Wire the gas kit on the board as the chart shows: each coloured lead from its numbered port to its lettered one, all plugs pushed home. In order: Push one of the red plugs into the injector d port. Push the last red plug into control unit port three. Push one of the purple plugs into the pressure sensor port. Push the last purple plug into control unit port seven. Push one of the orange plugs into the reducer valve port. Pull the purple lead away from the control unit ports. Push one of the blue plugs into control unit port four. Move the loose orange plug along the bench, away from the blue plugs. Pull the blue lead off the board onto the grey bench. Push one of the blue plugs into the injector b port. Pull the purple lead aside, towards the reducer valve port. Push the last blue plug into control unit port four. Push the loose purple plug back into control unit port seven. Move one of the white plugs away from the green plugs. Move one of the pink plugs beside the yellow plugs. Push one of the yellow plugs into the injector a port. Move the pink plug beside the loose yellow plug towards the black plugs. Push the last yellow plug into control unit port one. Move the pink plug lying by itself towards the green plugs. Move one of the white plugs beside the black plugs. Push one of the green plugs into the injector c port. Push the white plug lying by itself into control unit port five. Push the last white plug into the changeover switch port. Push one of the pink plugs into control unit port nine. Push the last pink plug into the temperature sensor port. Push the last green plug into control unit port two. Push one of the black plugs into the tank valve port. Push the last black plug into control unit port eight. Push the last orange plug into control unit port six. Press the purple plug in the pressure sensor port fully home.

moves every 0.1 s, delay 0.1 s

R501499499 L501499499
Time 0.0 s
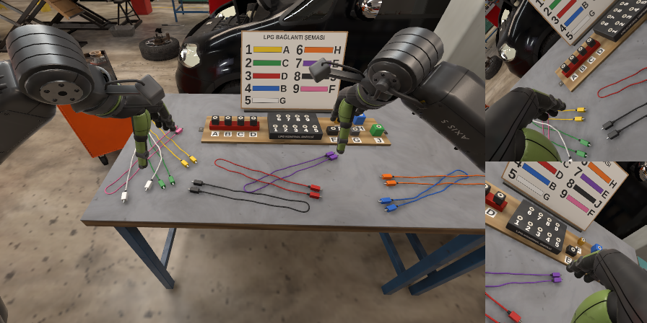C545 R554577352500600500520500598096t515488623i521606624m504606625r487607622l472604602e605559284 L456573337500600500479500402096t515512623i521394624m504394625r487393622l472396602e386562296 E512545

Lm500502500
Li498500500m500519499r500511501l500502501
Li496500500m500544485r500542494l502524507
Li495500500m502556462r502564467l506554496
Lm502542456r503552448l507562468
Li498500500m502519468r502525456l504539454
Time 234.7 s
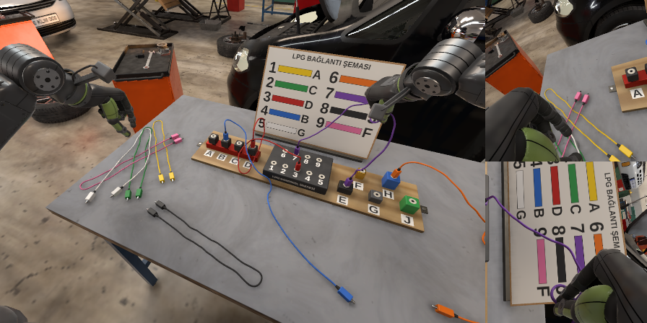C545 R589580368546587517465501594000t515543625i517553626m506545563r490543556l478542551e614532272 L427584365517599499497500400012t515472624i515435625m506456574r490460566l479461560e379569283 E512545

R537521501500505502500
R535525499500504503500
R533527497499504504500
R533528496499504505500
R532528496499503505500
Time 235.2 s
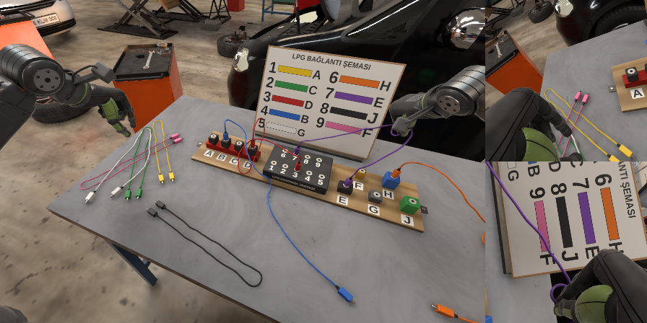C545 R609592369543590511474501597000t515543625i517553626m506545563r490543556l478542551e618540269 L427584365517599499497500400012t515472624i515435625m506456574r490460566l479461560e379569283 E512545

R532530495499503504500e504513497
R531531495500502504500
R530533495500502503500
R529535495500502502500
R526535495500502502500
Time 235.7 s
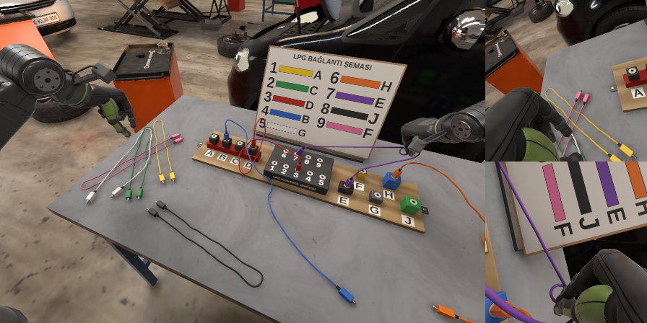C545 R623610368536593508477500597000t515544625i517553626m506545563r490543556l478542551e621548267 L427584365517599499497500400012t515472624i515435625m506456574r490460566l479461560e380569283 E512545

R515533497
R509526498500500501500
R506519498500500501500
R503509499
R501502499
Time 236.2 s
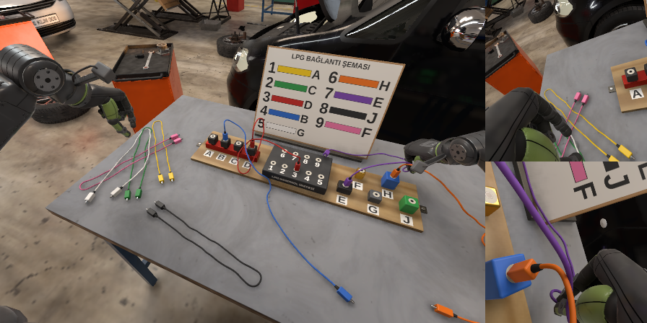C545 R631626366533594507479500598000t515544625i517553626m506545563r490543556l478542551e619557268 L427584365517599499497500400012t515472624i515435625m506456574r490460566l479461560e379569283 E512545

hold
hold
hold
hold
R499499499
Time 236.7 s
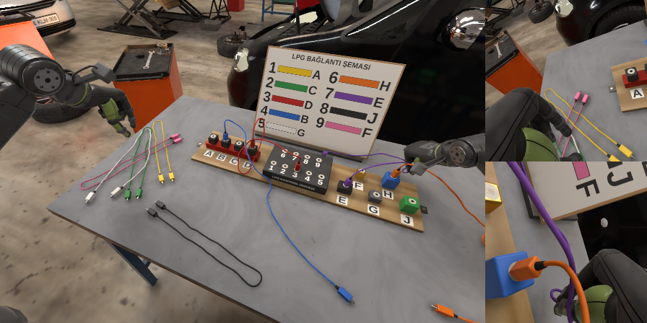C545 R631627367533594507479500598000t515544625i517553626m506545563r490543556l478542551e619557268 L427584365517599499497500400012t515472624i515435625m506456574r490460566l479461560e379569283 E512545

R498499499
hold
hold
hold
L506500495500501499500
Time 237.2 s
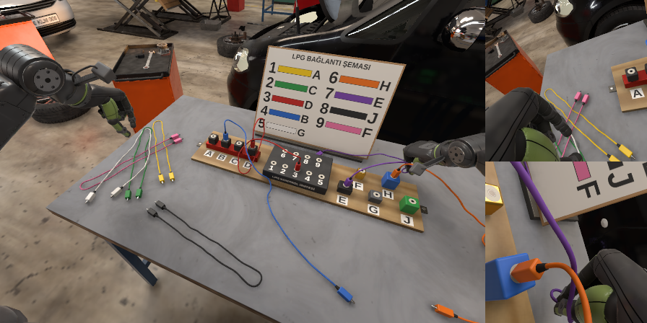C545 R631627367533594507479500598000t515544625i517553626m506545563r490543556l478542551e619557268 L427584365517599499497500400012t515472624i515435625m506456574r490460566l479461560e379569283 E512545

L514503490500503498500
L525506484500505497500
L534508478500507496500
L539509474500507496500
L542510473499507496500
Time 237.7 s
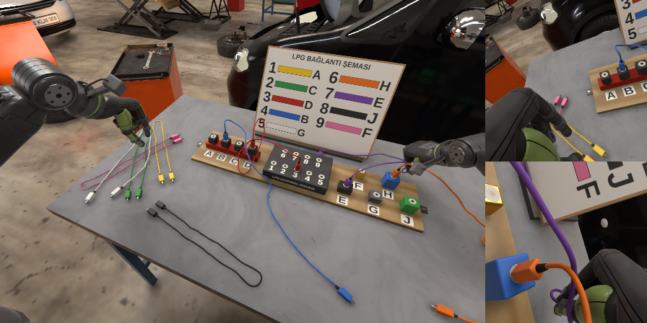C545 R631627367533594507479500598000t515544625i517553626m506545563r490543556l478542551e619557268 L439587358522598498488500401012t515472624i515435625m506456574r490460566l479461560e378570282 E512545

L542511473499507496500
L542511473499507495500
L542510473499507495500
L542510473499507496500
L542510474499507496500
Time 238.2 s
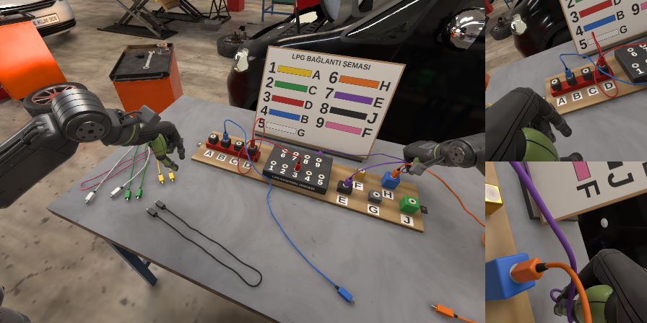C545 R631627367533594507479500598000t515544625i517553626m506545563r490543556l478542551e619557268 L463593343529596493476500403012t515472624i515435625m506456574r490460566l479461560e382577284 E512545

L542511474498507496500
L542511473498507496500
L542510473499507495500
L541510474499507496500
L541511474498507496500
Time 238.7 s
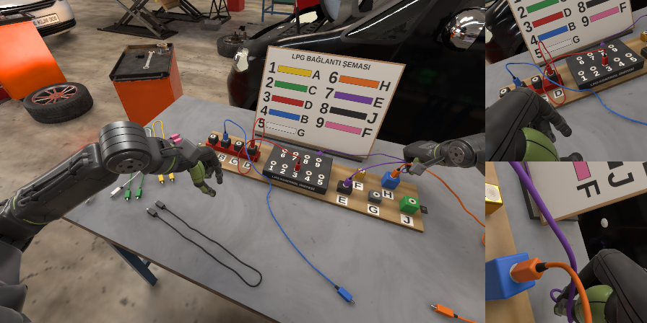C545 R631627367533594507479500598000t515544625i517553626m506545563r490543556l478542551e619557268 L486600329535593486463500407012t515472624i515435625m506456574r490460566l479461560e393588291 E512545

L542510473498507496500
L542511473498507496500
L542511473498507496500
L542511473498507496500
L541510473498507496500
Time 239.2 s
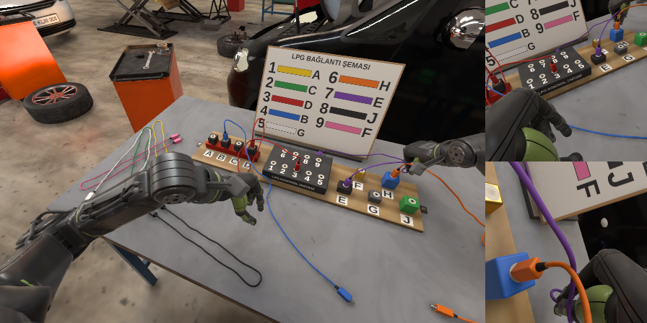C545 R631627367533594507479500598000t515544625i517553626m506545563r490543556l478542551e619557268 L509606314539590478451499413012t515472624i515435625m506456574r490460566l479461560e410600297 E512545

L541511474498507496500
L541511474498507496500
L541510474498507496500
L541511474497507496500
L539511475497506496500
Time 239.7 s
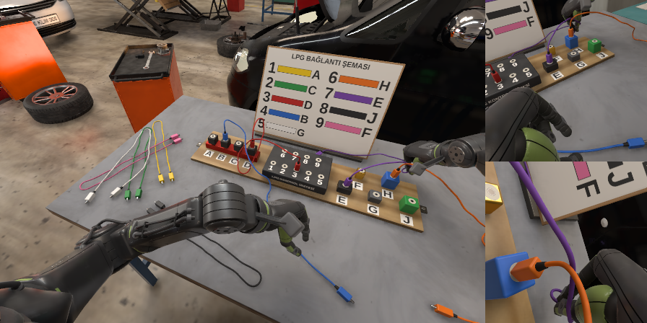C545 R631627367533594507479500598000t515544625i517553626m506545563r490543556l478542551e619557268 L532612300541586469440499420012t515472624i515435625m506456574r490460566l479461560e430610297 E512545

L531513479498506496500
L523516484498507497500e512506494
L512522491498506497500e500505493
L504526496498504498500e493507491
Re499498502 L500523497e493506491
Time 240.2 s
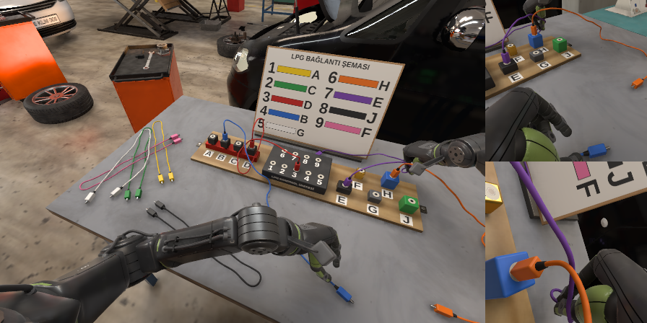C545 R631627367533594507479500598000t515544625i517553626m506545563r490543556l478542551e619557268 L546622292541582460431499428012t515472624i515435625m506456574r490460566l479461560e439615293 E512545

L500515498500500499500
L500507499
hold
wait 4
L498498500
hold
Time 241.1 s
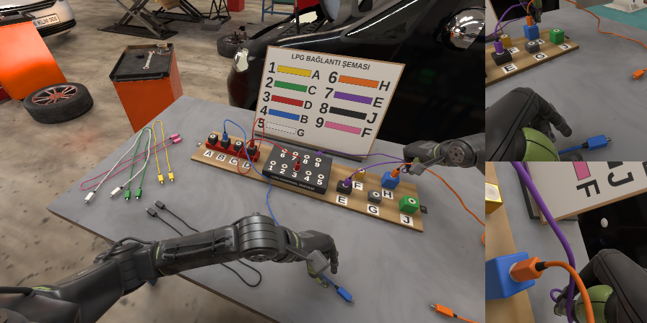C545 R631627367533594507479500598000t515544625i517553626m506545563r490543556l478542551e619557268 L547628291542581459430500428012t515472624i515435625m506456574r490460566l479461560e437617290 E512545

hold
hold
L508505493497503497500
L517511487495506495500
L514512487496505496500
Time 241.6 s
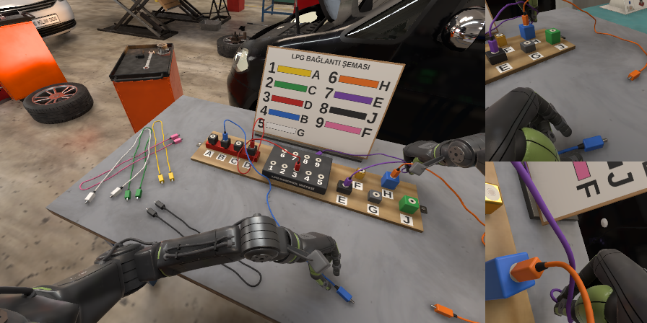C545 R631627367533594507479500598000t515544625i517553626m506545563r490543556l478542551e619557268 L549629289542579455428499430012t515472624i515435625m506456574r490460566l479461560e438617290 E512545

L507510491
L504508493
L503506494
L502504496
L501503498
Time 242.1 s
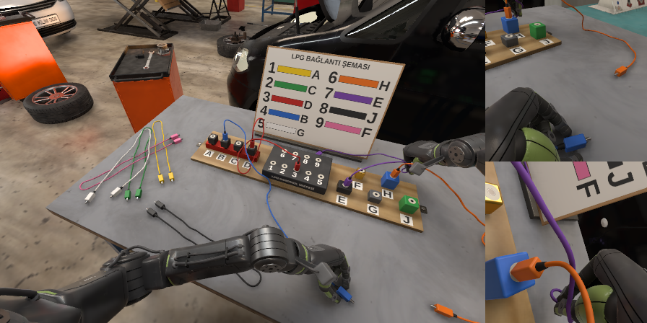C545 R631627367533594507479500598000t515544625i517553626m506545563r490543556l478542551e619557268 L553634285543577452426500433012t515472624i515435625m506456574r490460566l479461560e440620287 E512545

Li500499500
hold
Lt499496500i500504500
hold
Lt499495500
Lt500494500i501505500
Lt499494500i501505500
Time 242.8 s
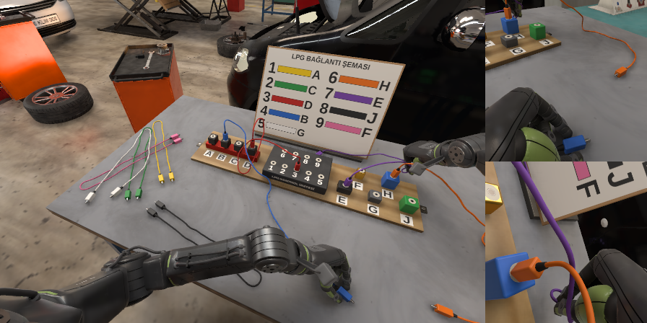C545 R631627367533594507479500598000t515544625i517553626m506545563r490543556l478542551e619557268 L554634285543577452426500433009t516471625i515437626m506456574r490460566l479461560e441620287 E512545

L499503498t499494500i501506500
Lt499493499i501506500
Lt499493498i500506498
Lt500481493i502516493m500500497r500500498l500500498
Lt502470488i505526487r500500497
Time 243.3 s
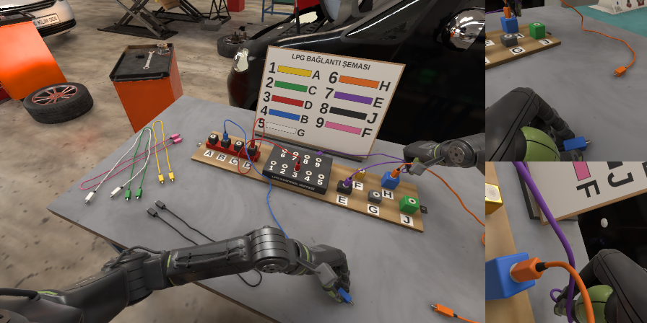C545 R631627367533594507479500598000t515544625i517553626m506545563r490543556l478542551e619557268 L554634285543577452426500433004t516468625i516442626m506456574r490460566l479461560e441620287 E512545

Lt503466485i506528485m500500497l501500497
Lt502467485m500500497r500500497
Lm500500497r500500497l501499497
Lm500500497
Lt502468486m500500497r500500497l500500498
